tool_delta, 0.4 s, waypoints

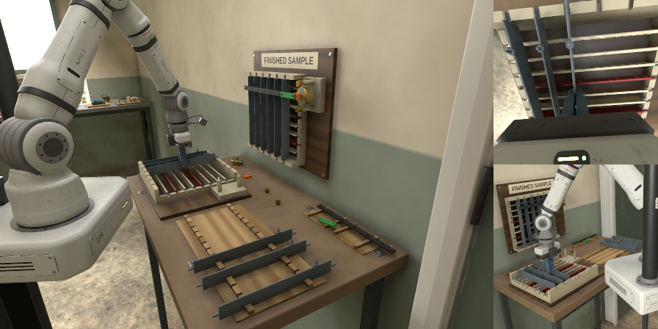R -240 368 1032, 1 100 1, 47 1 -88, 2. Base. Camera 423, -1 34 94, 100 3 0

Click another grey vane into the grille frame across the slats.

R496500502500498500498 B500500500
